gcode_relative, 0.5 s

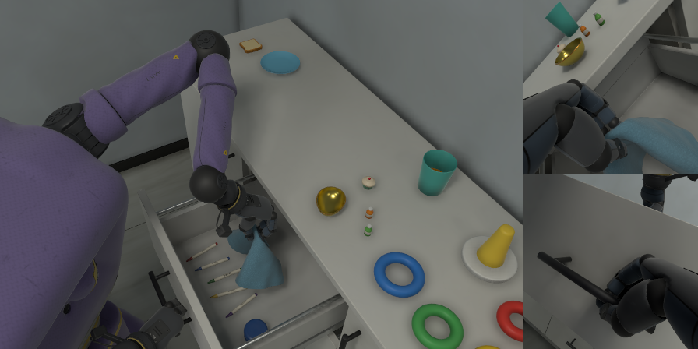R 359 100 73, -7 50 -86, 51 76 40, 0, tips 18 37 102, 26 43 106, 7 43 106. L 501 285 184, -2 -2 -100, -82 -57 2, 0, tips 16 -21 105, 26 -37 105, 7 -37 105. Camera 681 -285 1026, -20 65 -74, 96 29 -1

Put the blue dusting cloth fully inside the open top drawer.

T2 G91 G1 X20.1 Y20.3 Z-76.0 A4.1 B-6.1 C0.3 S0.0
